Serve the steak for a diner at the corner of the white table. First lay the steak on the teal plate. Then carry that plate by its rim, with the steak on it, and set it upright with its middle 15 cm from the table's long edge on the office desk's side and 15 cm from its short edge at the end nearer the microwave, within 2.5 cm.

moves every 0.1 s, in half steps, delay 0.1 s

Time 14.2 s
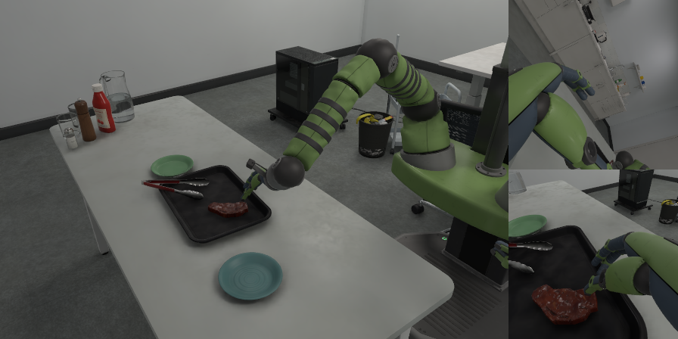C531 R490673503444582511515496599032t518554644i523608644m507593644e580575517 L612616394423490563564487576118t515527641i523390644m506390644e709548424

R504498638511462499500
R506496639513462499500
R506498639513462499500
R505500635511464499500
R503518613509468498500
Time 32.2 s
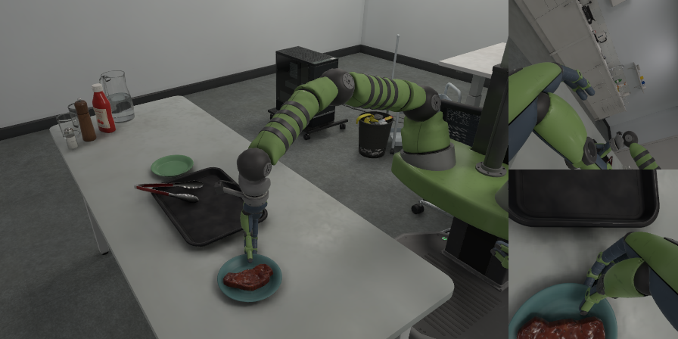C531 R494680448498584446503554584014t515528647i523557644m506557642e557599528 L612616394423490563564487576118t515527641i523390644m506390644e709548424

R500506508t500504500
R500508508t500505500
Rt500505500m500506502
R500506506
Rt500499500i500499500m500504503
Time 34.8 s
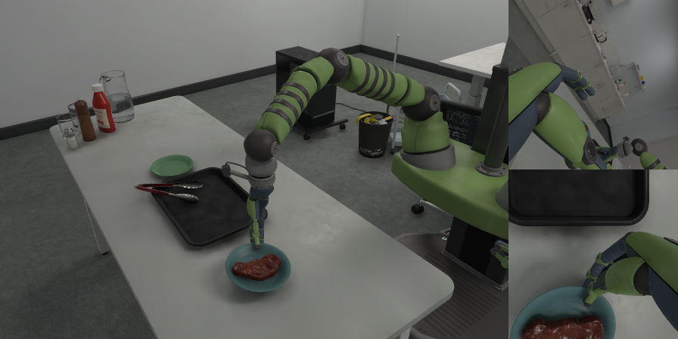C531 R499671450498575434503566575000t514540645i524552643m506555643e555588541 L612616394423490563564487576118t515527641i523390644m506390644e709548424

R582496505495494488500
R596498505496492486500
R600498506495492488500i497487494
R605498503496492491500
R605498503498492493500
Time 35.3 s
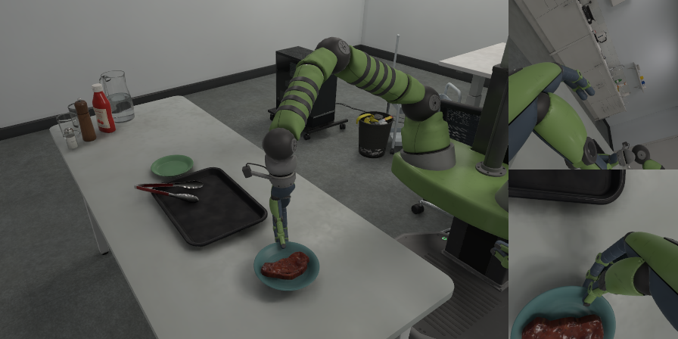C531 R517671450507573433505567574000t515540646i523553643m507555643e556582547 L612616394423490563564487576118t515527641i523390644m506390644e709548424

R605498505499492496500
R605498505499492498500e526458510
R605496505498492499500e529458506
R605498503
R603498504500494500500
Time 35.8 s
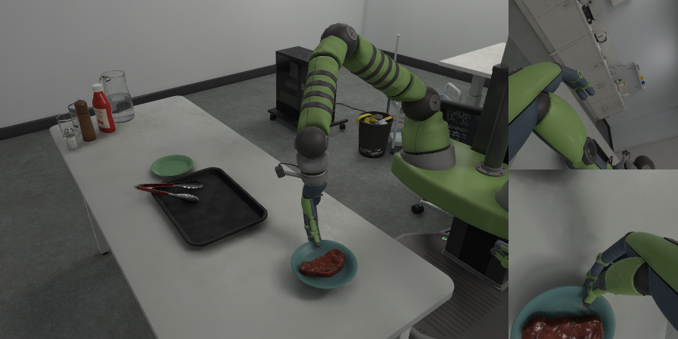C531 R538671451512573432502568574000t515540646i523553643m507555642e561573550 L612616394423490563564487576118t515527641i523390644m506390644e709548423

R603498504500492500500
R601500504500492500500
R595504502502492501500
R579516502505494504500
R558528502510496507500
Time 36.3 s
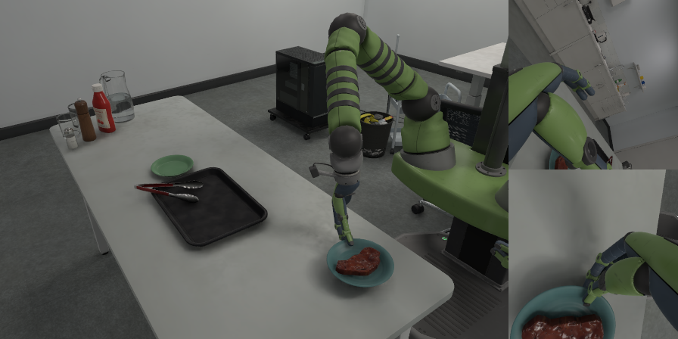C531 R559672451514573434499567574000t515540646i523553643m507555642e567567550 L612616394423490563564487576118t515527641i523390644m506390644e709548424

R535534502514496510500
R517532499517498513500
R509526498519498514500
R505518497516500515500
R502510501513500512500
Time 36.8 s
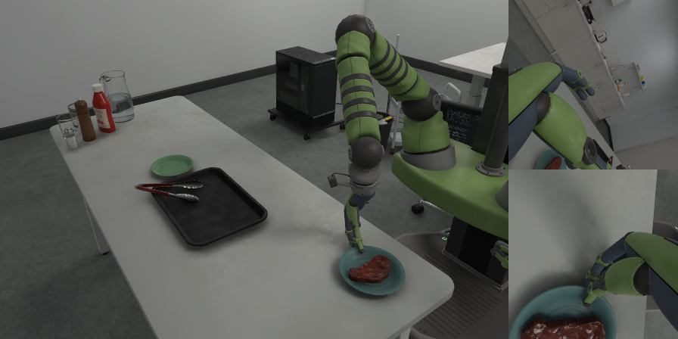C531 R564678451510581442492558581000t515540646i523553643m507555642e570566542 L612616394423490563564487576118t515527641i523390644m506390644e709548424

hold
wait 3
Rt502510499i499493497m500496498
R501500504t500501500i500499500m500499500
R500500506t500499500i500501500m500501500
R500498506t500499500i500502500m500502500
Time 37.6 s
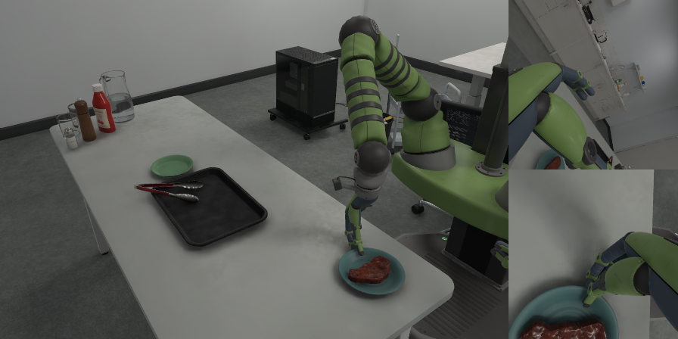C531 R564680451506584446490555583002t515538646i523553644m507555643e572567539 L612616394423490563564487576118t515527641i523390644m506390644e709548424

R500498508t500499501i500502500m500503500
R499498512t500498501i500503500m500504500
R498498522t500486501i500508500m500511501
R497496532t501477500i500513500m499516501
R496488545m499520501
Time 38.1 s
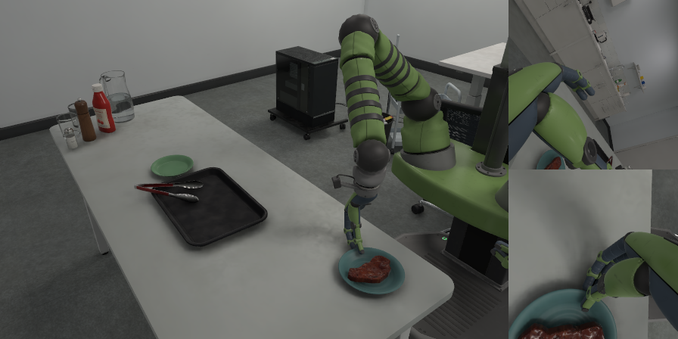C531 R564679453506584446490554583011t515532647i523558644m507558642e572566540 L612616394423490563564487576118t515527641i523390644m506390644e709548424

R495478553t500491499i500504500m499519501
R494454557m500516502
R495428553
R495404553m500495501
R495396553m500489500
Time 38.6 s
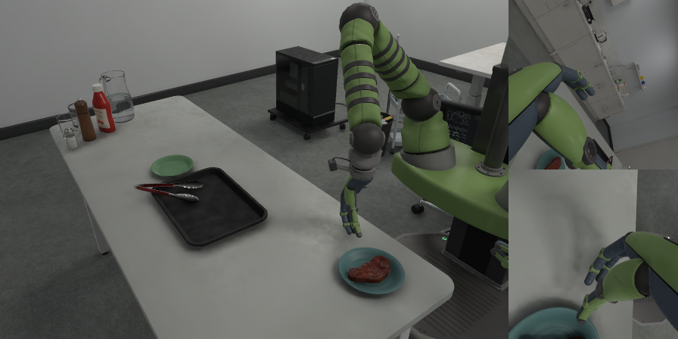C531 R563671463506584446490554583044t515516646i523567644m506582644e574560549 L612616394423490563564487576118t515527641i523390644m506390644e709548424

R494392557m500488500
R494396557m500491500
R496410551
R497430541
R499456527
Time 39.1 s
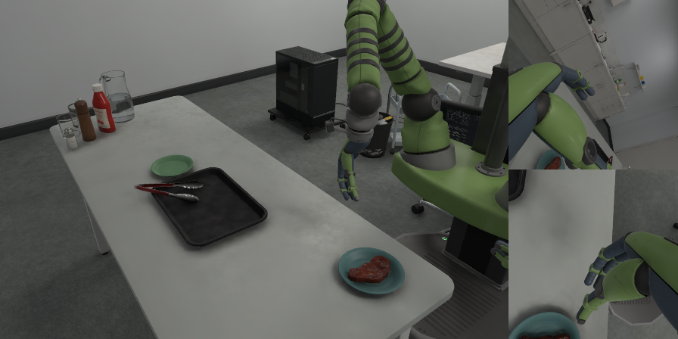C531 R562651474506584446490555583036t515516646i523567644m506567644e582551565 L612616394423490563564487576118t515527641i523390644m506390644e709548423

hold
hold
hold
hold
hold
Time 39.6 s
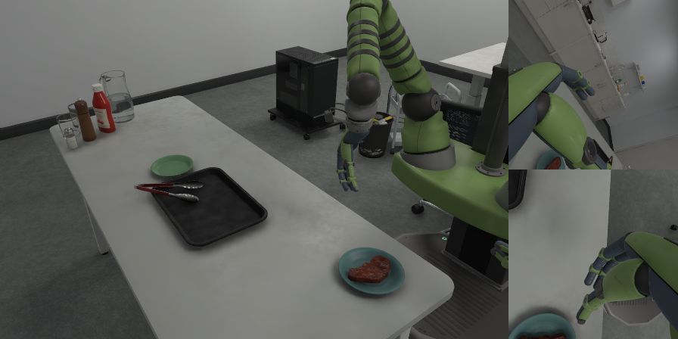C531 R561647476506584446490554583036t515516646i523567644m506567644e584548569 L612616394423490563564487576118t515527641i523390644m506390644e709548423

hold
hold
hold
hold
hold
